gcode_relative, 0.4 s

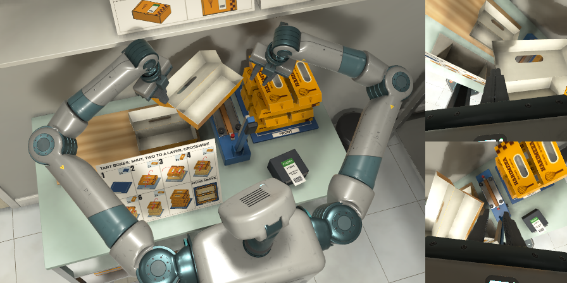R 601 -200 459, 27 8 -96, -54 -81 -22, 34. L 612 118 437, 9 -18 -98, 67 -72 20, 0. Base. Camera -165 203 1578, 45 -15 -88, -26 -97 3

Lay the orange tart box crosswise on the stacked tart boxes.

T1 G91 G1 X-21.1 Y80.9 Z9.5 A2.0 B7.1 C-10.1 S33.9
T2 G91 G1 X-5.6 Y-5.9 Z11.0 A0.2 B0.8 C1.7 S0.0
